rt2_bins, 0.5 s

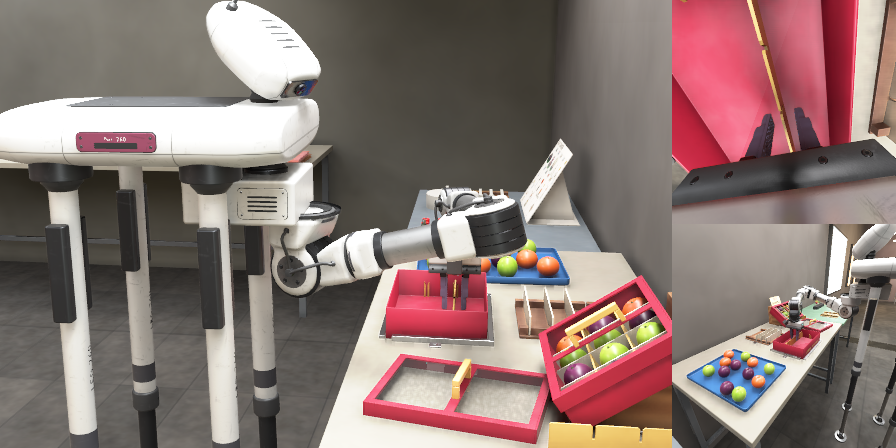R 518 268 892, 0 -2 -100, 100 -3 0, 30. Base. Camera 493 -1426 1481, -13 96 -24, 99 13 -1

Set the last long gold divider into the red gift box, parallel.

0 129 121 175 128 128 116 186 128 128 128
